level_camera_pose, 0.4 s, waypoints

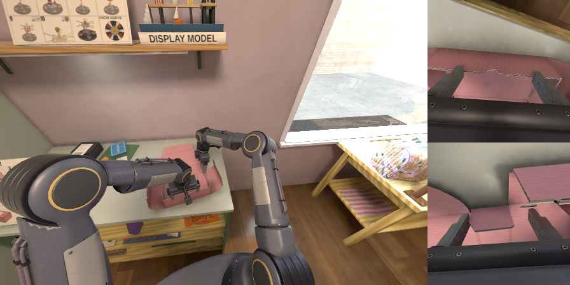R -71 658 572, -10 99 -3, 33 1 -94, 92. L -136 622 364, -6 98 18, -95 0 -33, 110. Base. Head -18 40. Camera 708, 0 64 77, 100 0 0
R482664393490599497533501406092 L466656341494598518405500467110 B500500500 E500500

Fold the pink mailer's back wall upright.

R485658386490599497533500406092 L466660341494598517406500467110
